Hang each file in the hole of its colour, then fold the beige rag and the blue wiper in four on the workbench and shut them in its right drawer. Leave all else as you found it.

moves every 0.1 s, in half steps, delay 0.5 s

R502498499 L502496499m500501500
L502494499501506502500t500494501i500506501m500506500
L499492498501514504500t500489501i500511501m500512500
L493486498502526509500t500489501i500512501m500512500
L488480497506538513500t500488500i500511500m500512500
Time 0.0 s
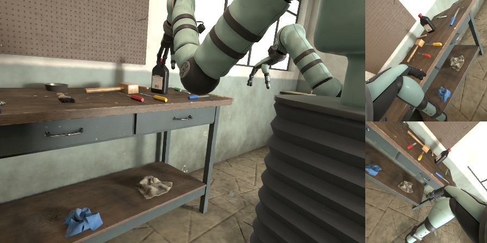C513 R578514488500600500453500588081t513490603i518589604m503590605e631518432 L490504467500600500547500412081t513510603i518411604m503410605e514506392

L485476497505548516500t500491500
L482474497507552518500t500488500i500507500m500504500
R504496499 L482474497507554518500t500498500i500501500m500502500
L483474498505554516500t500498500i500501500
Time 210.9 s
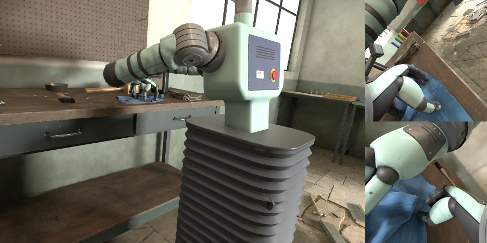C513 R447549572497600497424495435001t513533603i519545605m503547605e534503573 L467548561500600500436501423052t513493605i518428605m504428606e445515473

L503500500
L503502500
hold
L500502500t500499500i500502500m500502500
Lt500496500i500505500m500505500
L499502498t500494500i500506500
Lt500490500m500505500
L499502498t500495500i500506500m500506500
L498504497t500491500i500511500m500511500
Lt500498500i500502500m500501500
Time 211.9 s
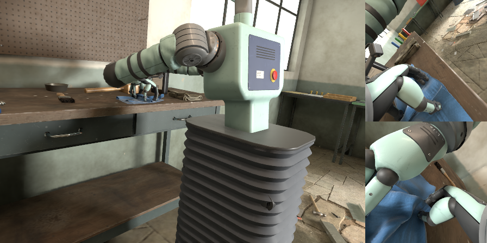C513 R447549572496600497424495435001t513533603i519545605m503547605e534503573 L467549561501600501436501423052t513493605i518429605m504429605e446516473

L499504498t501490498i500506499m500503499
L499504498t501482496i500510498m500505498
Lt502480495i500513497m500507498
Lt501485496m500506499
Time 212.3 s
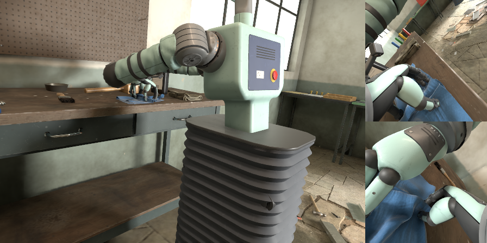C513 R447549572496600497424495435001t513533603i519545605m503547605e534503573 L466549560501600501436501423039t513486605i518435605m504435605e445516473

Lt501490497i500508498m500506499
hold
L502502499i499505499m500504500
Lt500494498i499505499m500504500
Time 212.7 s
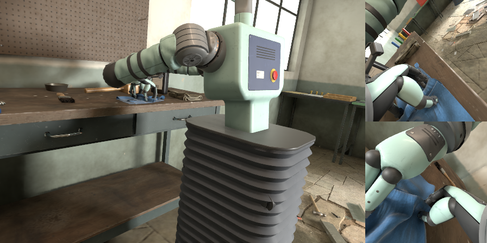C513 R447549572496600497424495435001t513533603i519545605m503547605e534503573 L466549560501600501436501423019t513474603i518443604m504441604e445516472

L500504500t500493498i500506499
Lt500492498i500507499m500504500
Li500507498m500504499
L502504499t501491497i500508498m500504499
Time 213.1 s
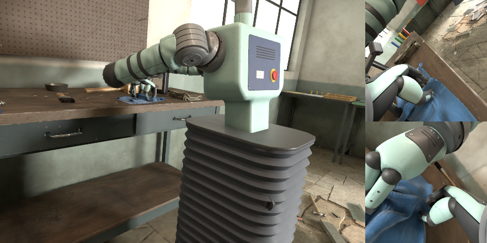C513 R447549572497600497424495435001t513533603i519545605m503547605e534503573 L466549560501600501436501423004t514465601i518450603m504447603e445516472

Lt501490497m500504499
Li499509497
Lt500489496m500504499
Li499509497m500505499
hold
L500504500i500510497
R503494500 L499496498498498501500t501488495m501505498
R502482499500496500500 L498484497500496500500
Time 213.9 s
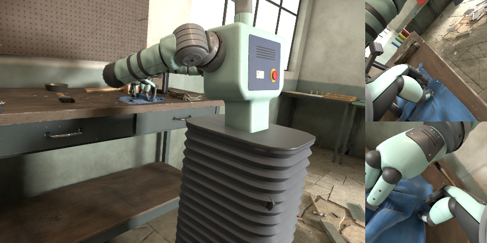C513 R447549572496600497424495435001t513533603i519545605m503547605e534503573 L466549560501600501436501423002t514465602i517452604m503451604e445516472

R499460496500492500500 L495462494502492499500t501487495i500510496m501505498
R498438491500488500500 L494438487504488499500
R498426488500488500500 L493424482504486499500
R495420484500488500500 L489420480502488499500i499511496
R490416477500492500500 L484416477500492500500
R486414473 L482414474
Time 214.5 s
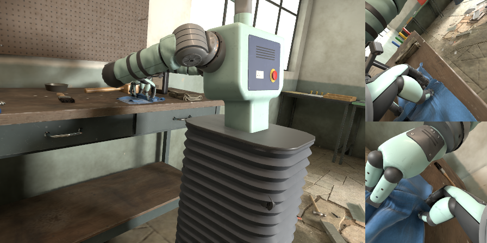C513 R446547572497600497425495434001t513533603i519545605m503546604e533501573 L465547559501600501438501422001t514466602i517452605m504452604e444514471

R491430482 L490430485m500505498
R502456496497500502500 L502456499497500500500
R522492521495500507500 L519494521494500502500
R540526544495500507500 L536526545491500505500
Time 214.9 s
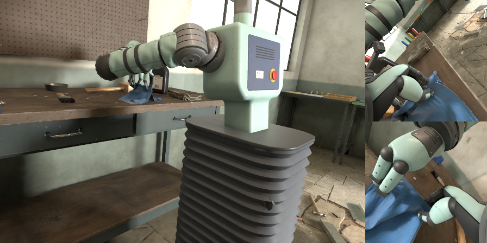C513 R444531569497600497431496427001t513533603i519545605m503546604e528490568 L462531555501600503445503416001t514465603i518452605m504452605e439505466

R548544557492500506500 L546542558491500507500
R549548558489500509500e546544545 L549548558491500507500
R550550557489498512500 L549548558489500509500m500505498
R550548557487500513500 L549550558486500511500
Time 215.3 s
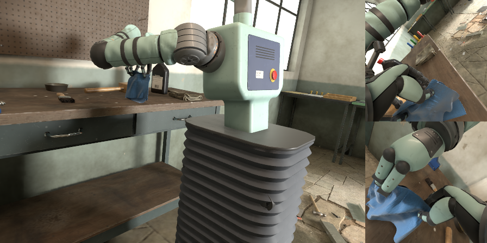C513 R442518567496600495432494427001t513533603i519546605m503546604e528486569 L460519553501600502446502416001t514466603i518452605m504452605e438498468

R550548557484500512500 L546548558484500512500
R548548554483500514500 L545546556484500512500t501486494
R541544549484500515500 L541544549483500511500
R538540544486500514500 L538540544482500512500
